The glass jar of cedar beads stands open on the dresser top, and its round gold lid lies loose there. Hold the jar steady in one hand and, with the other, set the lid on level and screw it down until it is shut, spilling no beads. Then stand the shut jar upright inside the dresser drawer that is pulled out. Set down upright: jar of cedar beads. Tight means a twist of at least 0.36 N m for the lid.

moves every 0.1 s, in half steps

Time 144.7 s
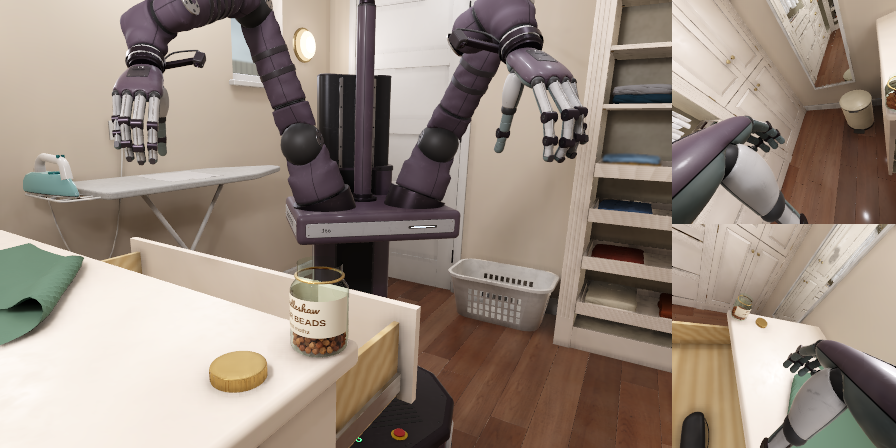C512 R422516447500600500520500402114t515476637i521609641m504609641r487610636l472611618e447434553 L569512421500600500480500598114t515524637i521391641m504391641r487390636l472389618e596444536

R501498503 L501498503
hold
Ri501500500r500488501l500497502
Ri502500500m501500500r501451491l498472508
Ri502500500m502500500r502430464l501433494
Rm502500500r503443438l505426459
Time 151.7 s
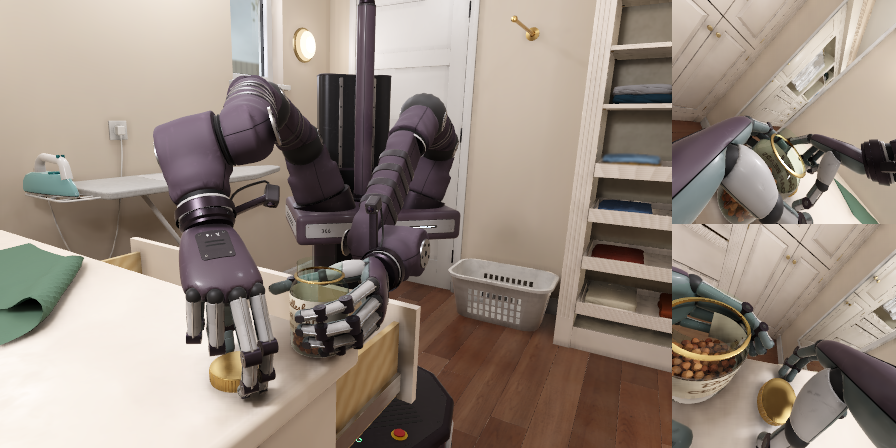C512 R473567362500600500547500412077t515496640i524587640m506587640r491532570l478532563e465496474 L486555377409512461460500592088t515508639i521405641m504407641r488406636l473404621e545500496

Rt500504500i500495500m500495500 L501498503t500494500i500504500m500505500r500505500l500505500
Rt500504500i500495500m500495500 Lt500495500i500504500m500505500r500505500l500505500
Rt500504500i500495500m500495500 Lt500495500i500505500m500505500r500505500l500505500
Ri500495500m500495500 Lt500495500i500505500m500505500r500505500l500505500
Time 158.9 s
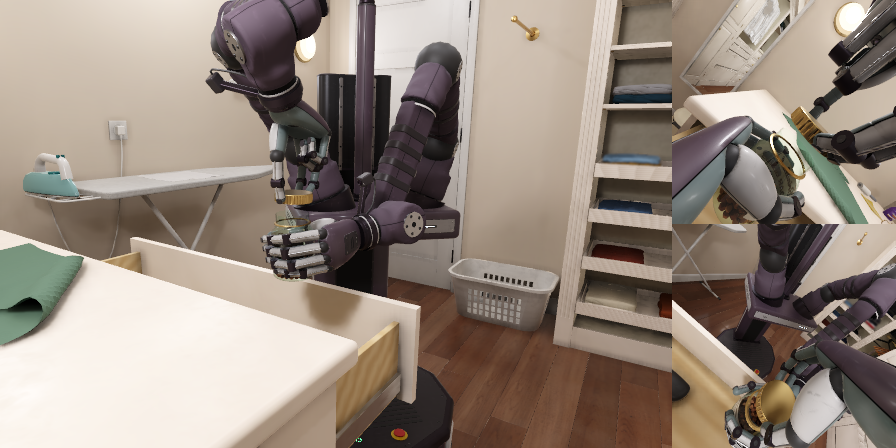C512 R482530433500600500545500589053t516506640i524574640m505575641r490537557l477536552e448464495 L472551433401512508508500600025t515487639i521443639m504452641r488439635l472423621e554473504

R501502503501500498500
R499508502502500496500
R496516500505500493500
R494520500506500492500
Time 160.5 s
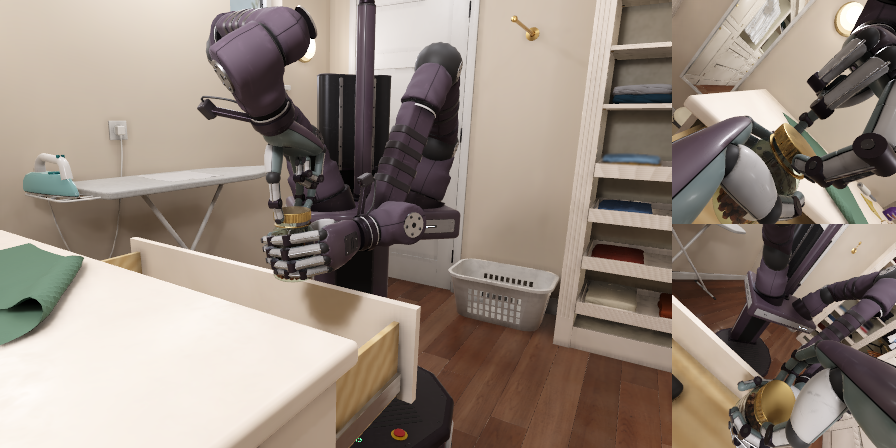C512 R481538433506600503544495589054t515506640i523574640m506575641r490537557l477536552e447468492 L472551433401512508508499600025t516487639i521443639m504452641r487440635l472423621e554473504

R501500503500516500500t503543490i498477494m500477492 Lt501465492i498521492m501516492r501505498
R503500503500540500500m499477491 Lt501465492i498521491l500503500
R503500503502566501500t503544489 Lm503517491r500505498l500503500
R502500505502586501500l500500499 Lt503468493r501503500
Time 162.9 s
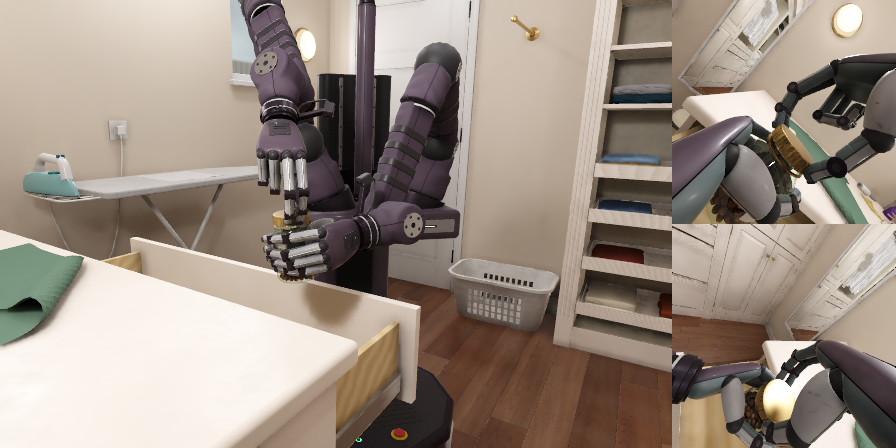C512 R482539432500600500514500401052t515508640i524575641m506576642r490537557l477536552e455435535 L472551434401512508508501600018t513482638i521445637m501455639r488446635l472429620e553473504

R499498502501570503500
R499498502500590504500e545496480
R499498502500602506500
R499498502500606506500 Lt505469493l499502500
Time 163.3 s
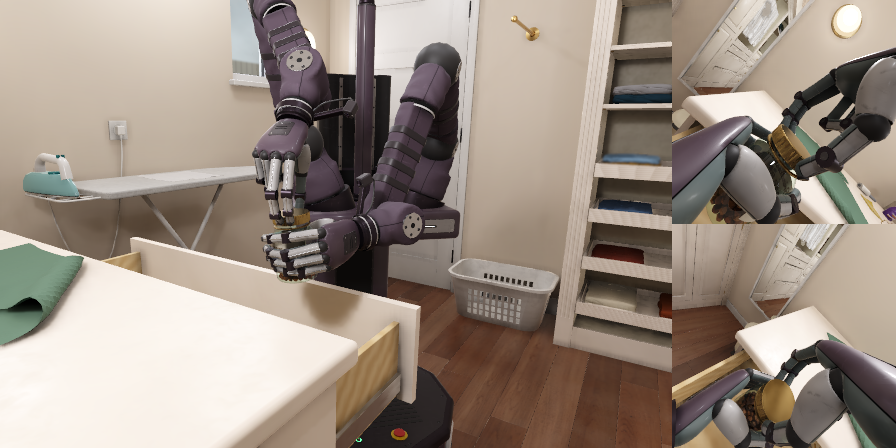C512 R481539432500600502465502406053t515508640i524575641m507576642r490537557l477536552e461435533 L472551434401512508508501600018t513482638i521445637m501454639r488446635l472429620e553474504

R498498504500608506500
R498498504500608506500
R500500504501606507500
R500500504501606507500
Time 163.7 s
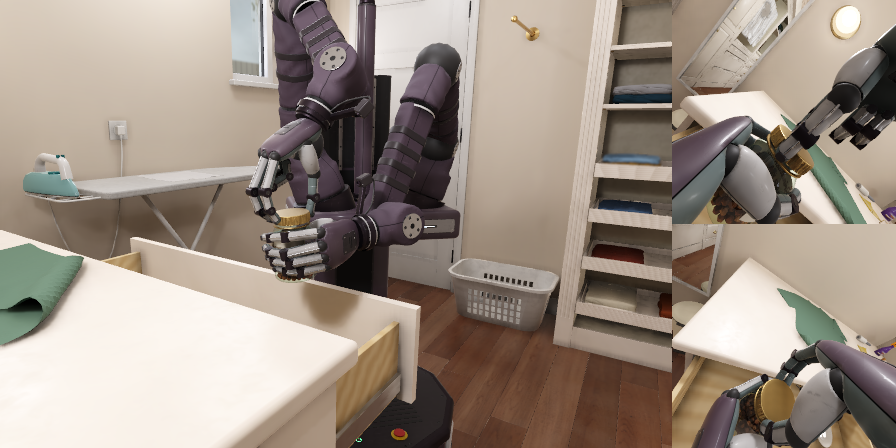C512 R481539432500600503419502441053t517508640i524575641m507576642r490537557l477536552e476437523 L472551434401512508508502600018t513482638i521445637m501454639r488446635l471429621e553474504

R500500506501604507500
R500500506503598508500
R500498506503586508500
R500500506504574506500 Ll499503499
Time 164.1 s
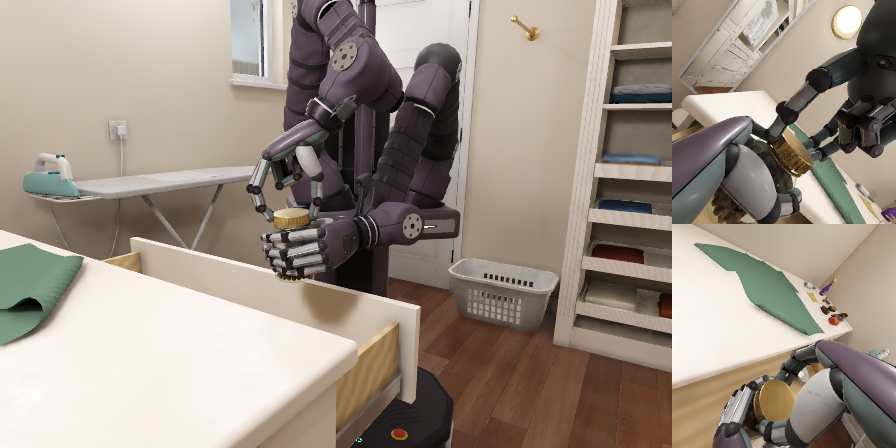C512 R481539432501600505400501507053t517508640i525574641m508575642r490537557l477536552e488444512 L472551434401511508508501600018t514483638i521446637m502455639r488446634l471430621e553474504

R500500506502562505500 L505500498
R500500506502554505500 L503500497
R500498506503550503500t506542489
R501498507503546503500
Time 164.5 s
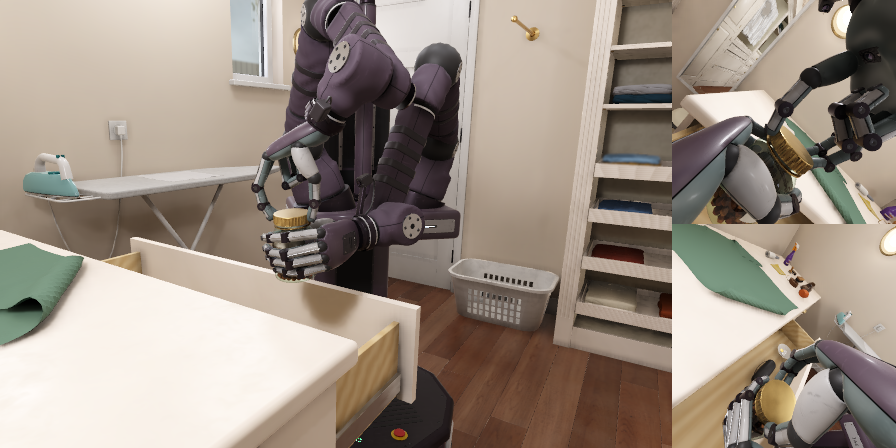C512 R481539432502600505409499542052t511508640i525574641m509576641r490537557l477536552e493449506 L472551434401511508508501600017t514483638i521446637m502455639r488446634l470430620e553474504

R500498506503544503500t510542489 L502500496
R501498507503538503500 L501500498
R500498506501528503500t513542489i495475492
R501498507502516501500
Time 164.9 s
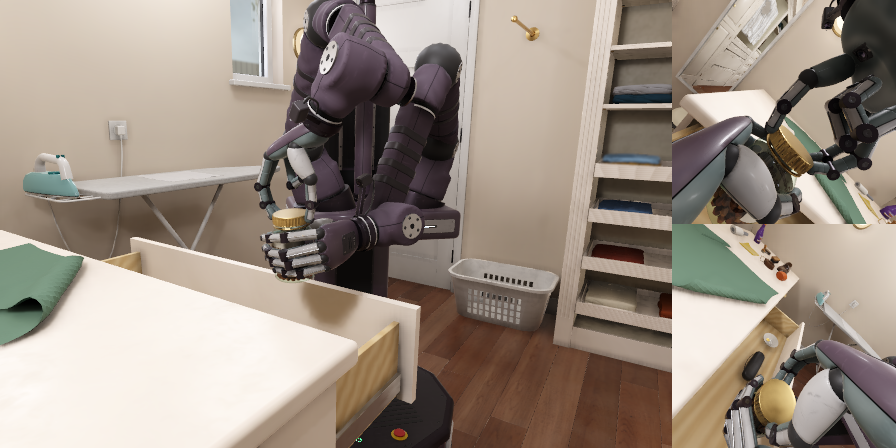C512 R481539432502600506421498561052t510508640i525574641m509575641r490537557l477536552e494453501 L471551434401511509509501600017t515483638i521446637m502455639r488446634l470430620e553474504

Rt515542489m496475489
hold
Ll501503500
Rt514543489m499476491
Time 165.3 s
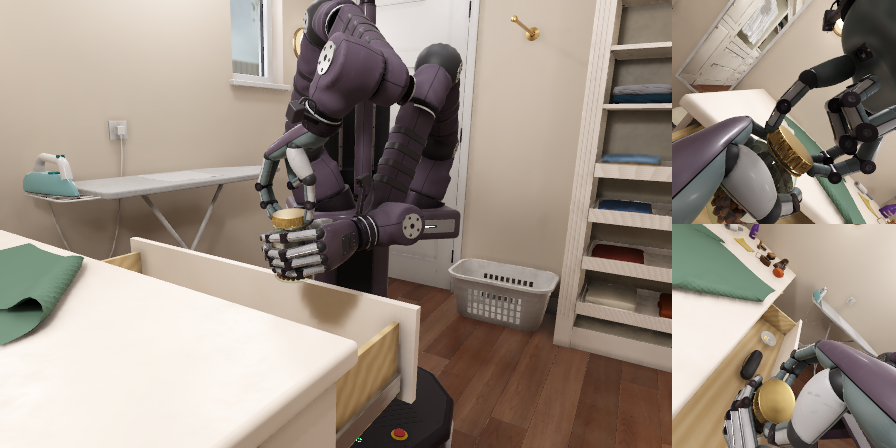C512 R481539432502600506422498562052t512508640i525574641m506574641r490537557l477536552e494453501 L471551434401511509509500600017t515482638i521446637m502455639r488446634l470430620e553474504

hold
Rt515543489
R500498504501506503500
R500498504501512503500 Lt502470494l501503499
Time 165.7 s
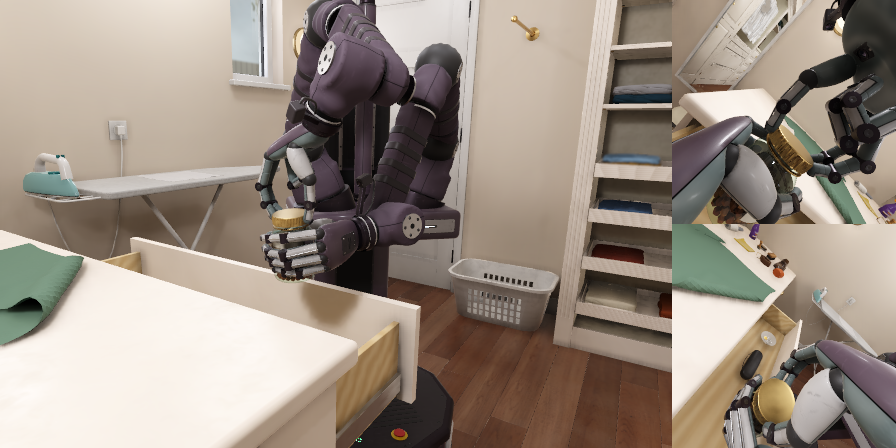C512 R481539432502600506422498562052t513507640i525574641m507574641r490537557l477536552e494453501 L471551434401511510510500600017t515482638i521446637m502455639r488446634l471430621e554474504

R500498504501518503500
R500498504502524501500
R500498506502528501500t516544488
R498498506499528502500
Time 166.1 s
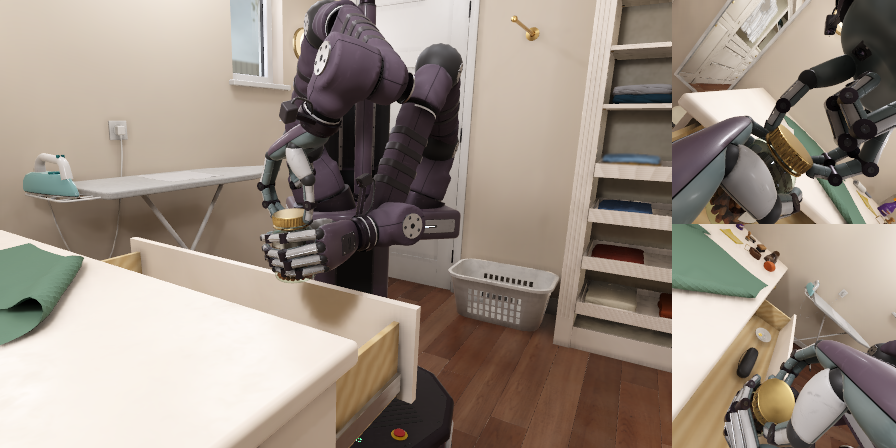C512 R481539432503600506427498569052t512507640i525574641m508574641r490537557l477536552e495455499 L471551434401511510510500599016t515482638i521446637m502456639r488447634l471431620e554474504

R498498506501522503500
R498498504501516503500
Rt518544488 L505498498
hold
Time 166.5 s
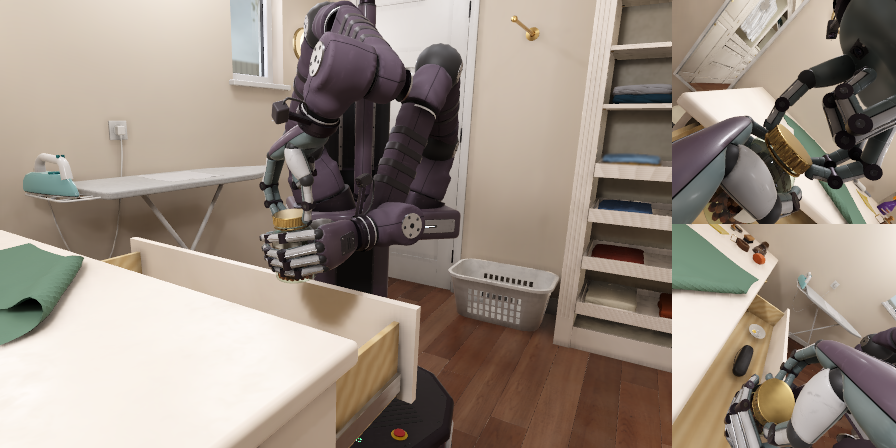C512 R481539433503600506434497575052t512507640i525574641m508574641r490537557l477536552e495456498 L471551434401512511511500599014t515481637i521448637m502457638r488448634l471432620e554474504

hold
Rt519540490i495477493m498479492 Lt500483498i499510497m502508497r500501500
Rt519535492i495480494m498481493 Lt500497500i500502500m501501500r500501500l500501500
Rt519532493i495481495m498482494 Lt500502500i500498500m500498500r500498500l500498500
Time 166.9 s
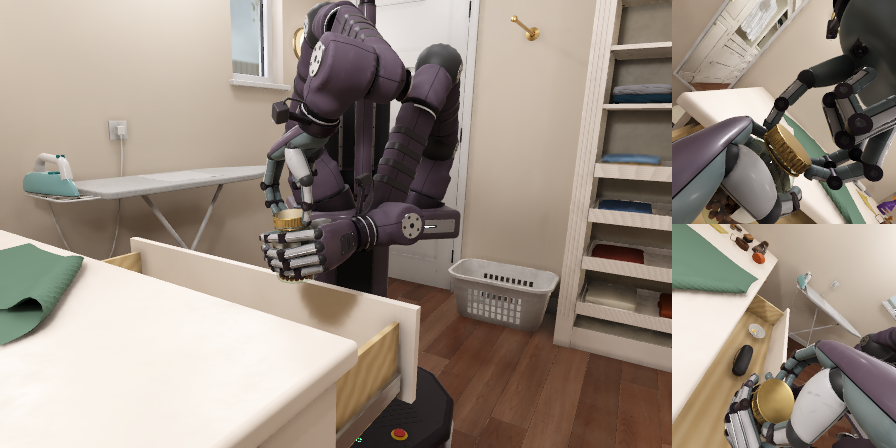C512 R481539433503600506434498575052t518507640i524574641m506573640r490537557l477536552e495456498 L471551434401512511511500599014t515481637i521448637m502457639r488448634l471433620e553474504

Rt513531494i497481495m499486495 Lt500504500i500496500m499496500r500496500l500495500
Rt505529494i498482495m500489496 Lt500507500i500491501m498489500r500488501l500491500
R497494501t496527496i499483496m500492497 Lt499521501i500475502m498466501r499481501l501485500
Rt492526497 L503502503500498500500t499534500i500464502m499464501r499469502l501472501
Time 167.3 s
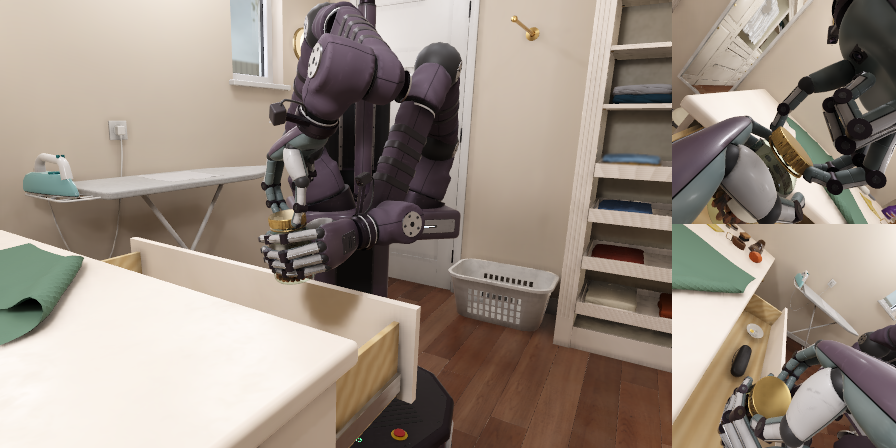C512 R481539433503600506436497577051t531507639i522575641m505570640r490537557l477536552e495456498 L471551433401513508508500600041t516493638i522434639m500440640r487434635l471422620e553473504

Rt491525497i499483496 Lt500525501i499462500m499466501r499471500l501473501
Rt492525497 Lt500509500i499482500m502482500r500481500l500486499
Rt494525496i499484496m501492497 Lt500497501i500497501m504489500r501490500l500501499
Rt495525496
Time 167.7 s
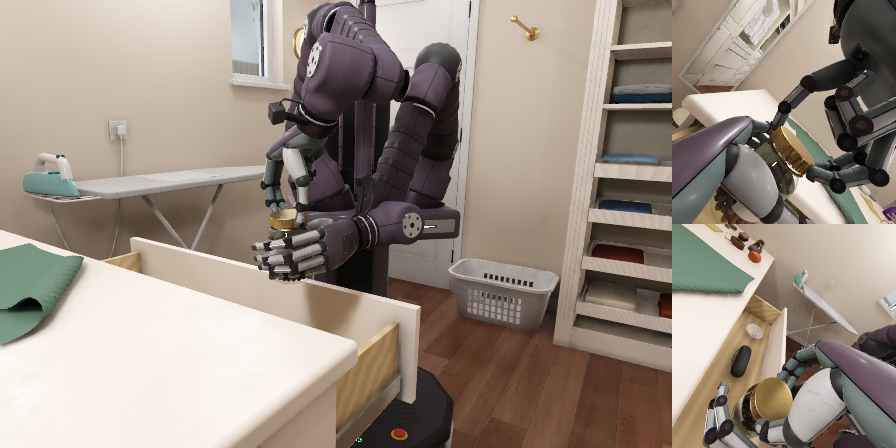C512 R481539433502600506436497577052t523506640i522575641m505571640r490537557l477536552e495456498 L471551433401512508508500600097t515515639i521401640m502405640r486405636l472399621e553473504

Rt496525496 Lt500498500
hold
Rt497524497i499484496
R501496503498498499500 L510498502
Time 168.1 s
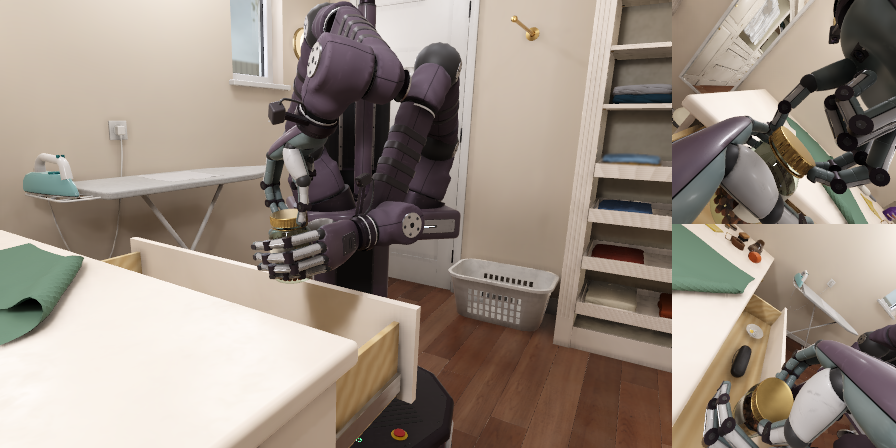C512 R481539433502600506436497577052t519507640i523575641m505573640r490537557l477536552e495456498 L471551433401512508508500600095t515513639i521403641m504403640r487403636l472400621e553473504

R503496503496496500500t497524496m501489497 L530498500
R502496505493488501500 L557498498
R503496503492472503500 L587496495
R502496505492454503500 L606494496e555490497
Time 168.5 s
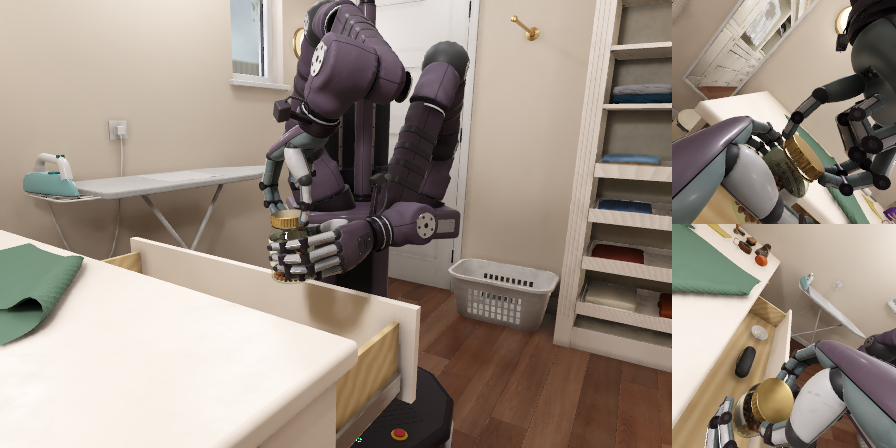C512 R481539433501600503431499572053t517506640i523575641m506573641r490537557l477536552e495454501 L480551433401512508508500600095t515513639i521403641m504403640r487403636l472400621e559472504

R503496503493436501500 L615494500e558488500
R503498503496426500500 L613488510e559484505
R502502505497422501500 L606480522e560474512
R500514504497428501500 L601470533e560464523
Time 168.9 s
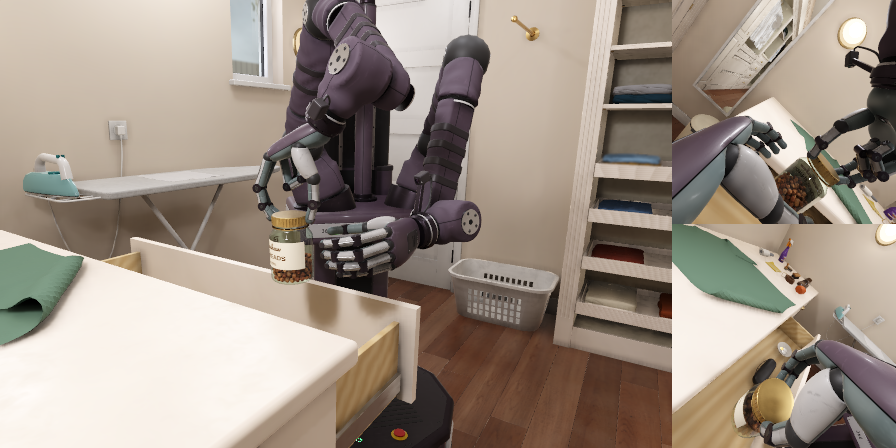C512 R481540433500600501407500537053t516507640i523575641m506573641r490537557l477536552e493447509 L500550434401512507508500600095t515513639i521403641m504403640r487403636l472400621e569469505

R498536506497442501500 L600464546e561458531
R496560505498460499500t499524496 L606460552e564454539
R495584507500478500500 L608456558e564454544
R493598506500490500500 L611454557e566454549
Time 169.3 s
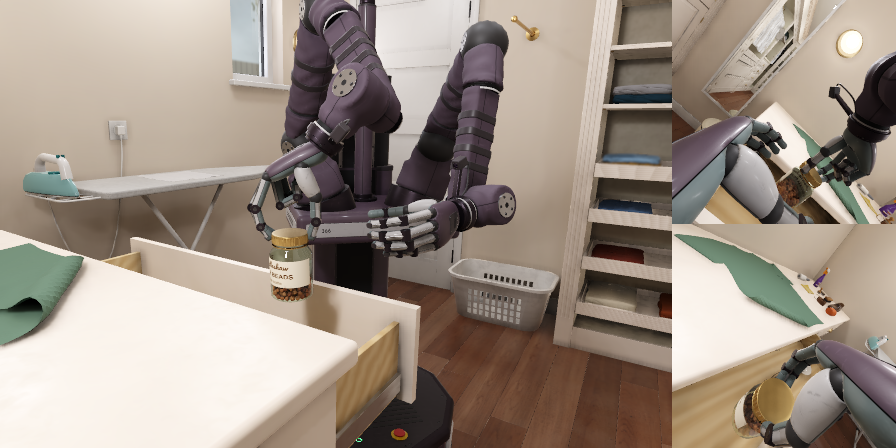C512 R480550433500600500400500508053t516507640i523575641m506573641r490537557l477536552e492445511 L519543442401512507507500600095t515513639i521403641m504403640r487403636l472400621e580460512

R493606506 L610454558e565458553
R494610504 L608456558e562462554
R497614503 L602458553e557468551
R497612503 L589464547e546474545
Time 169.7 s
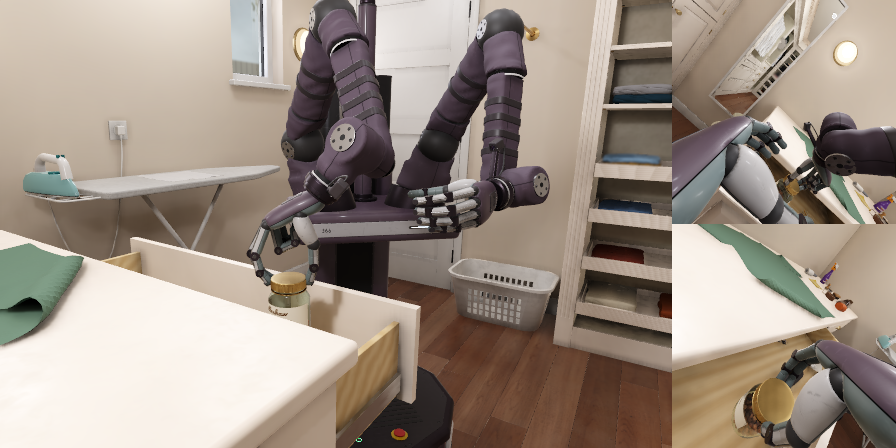C512 R479570434500600501400500507053t515507640i523575641m506573641r490537557l477536552e498453503 L538535452401512507507500600095t515513639i521403641m504403640r487403636l472400621e592452522

R498606504 L567472536
R498592504e524554458 L544480525
R499568502 L523488512
R499544502 L510494506
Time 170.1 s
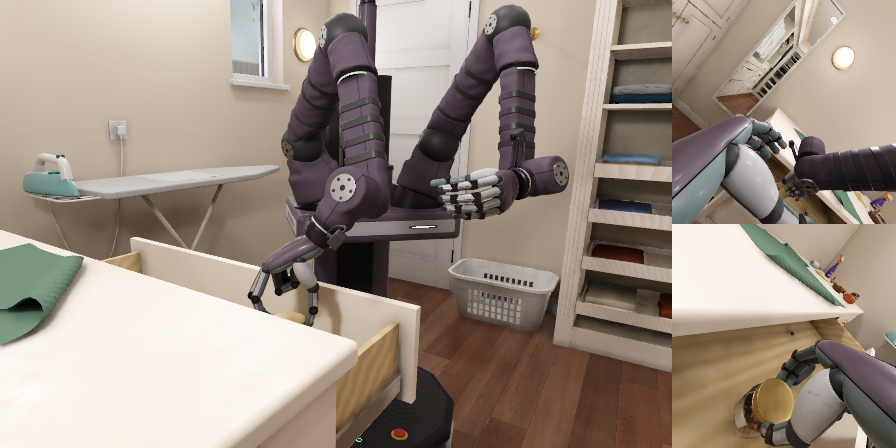C512 R479588434500600501400500507053t515507640i523575641m506573641r490537557l477536552e503462495 L548531457401512508508500600095t515513639i521403641m504403640r487403636l472400621e596449528

R499526502
R499518502
R499516502
R499512502
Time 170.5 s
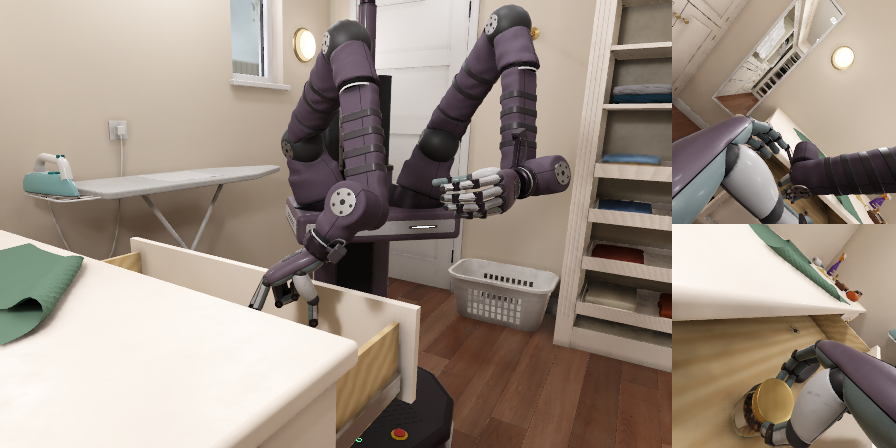C512 R479593434500600500400500507053t515507640i523575641m506573641r490537557l477536552e504465493 L549531457401512508508500600095t515513639i521403641m504403640r487403636l472400621e597449528

R499508502
hold
hold
hold
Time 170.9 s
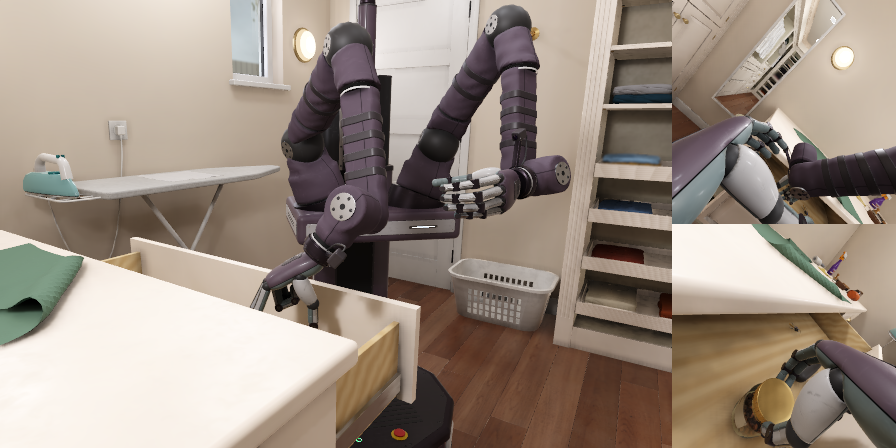C512 R479594434500600500400500507053t515507640i523575641m506573641r490537557l477536552e505466493 L549531457401512508508500600095t515513639i521403641m504403640r487403636l472400621e597449528

hold
hold
R499498502 L497498501
R497498501
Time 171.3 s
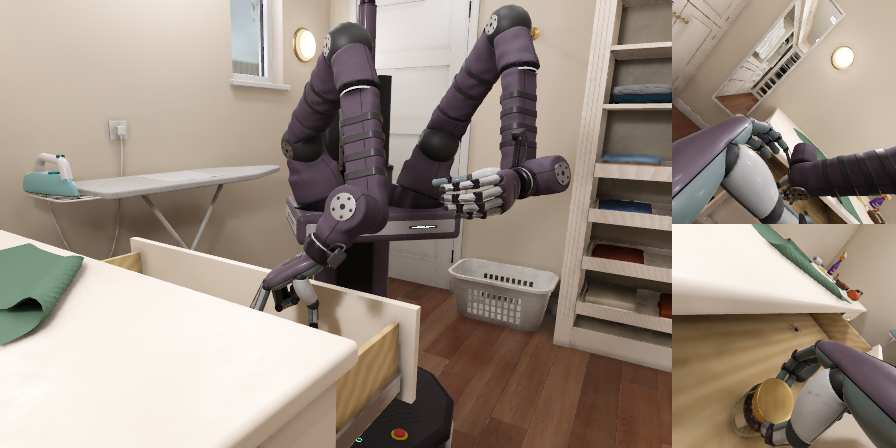C512 R479594434500600500400500507053t515507640i523575641m506573641r490537557l477536552e505466493 L549531457401512508508500600095t515513639i521403641m504403640r487403636l472400621e597449528

hold
hold
hold
R499502502
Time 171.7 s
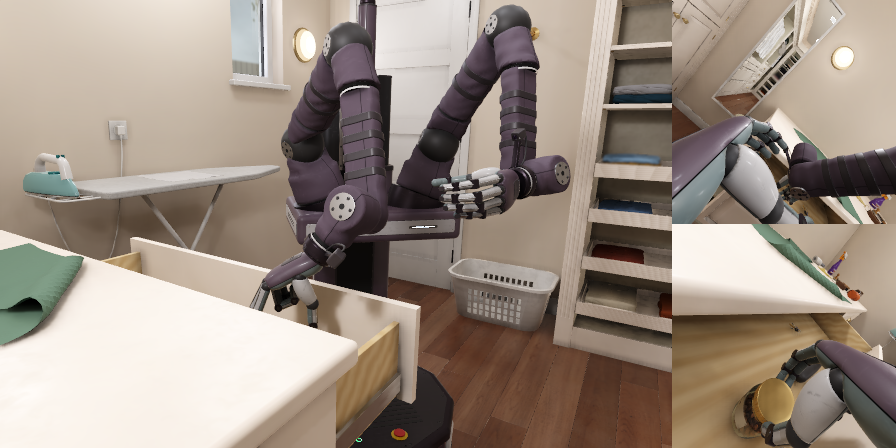C512 R479594434500600500400500507053t515507640i523575641m506573641r490537557l477536552e505466493 L549531457401512508508500600095t515513639i521403641m504403640r487403636l472400621e597449528

R499504502
hold
R500504500
L497500501
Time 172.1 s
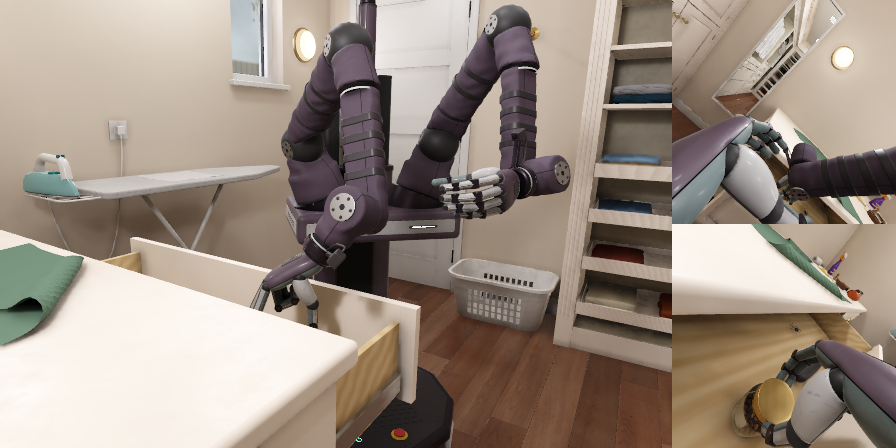C512 R479594434500600500400500507053t515507640i523575641m506573641r490537557l477536552e505467493 L549531457401512508508500600095t515513639i521403641m504403640r487403636l472400621e597449527

R499504502
hold
L499498502
hold
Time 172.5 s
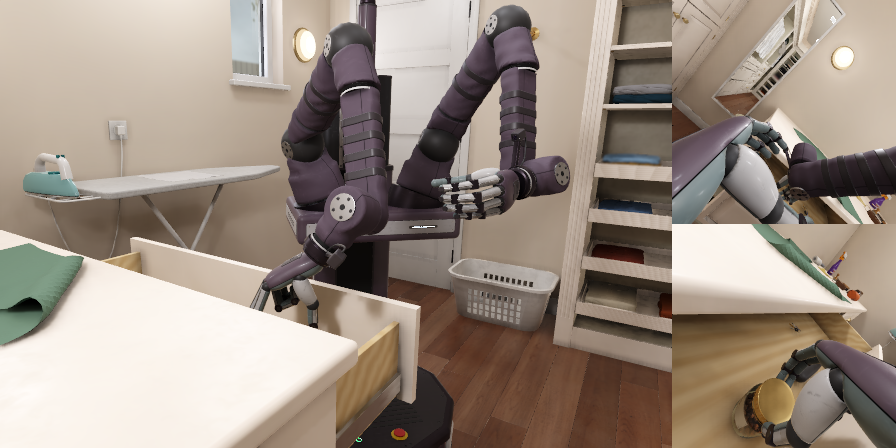C512 R479594434500600500400500507053t514507640i523575641m506573641r490537557l477536552e505467493 L548531457401512508508500600095t515513639i521403641m504403640r487403636l472400621e597450527

R499506502t501518498i499489497m500491497
Rt500506499i500496499m500497499
Rt500499500i500501500m500501500
Rt500497500i500503501m500503501
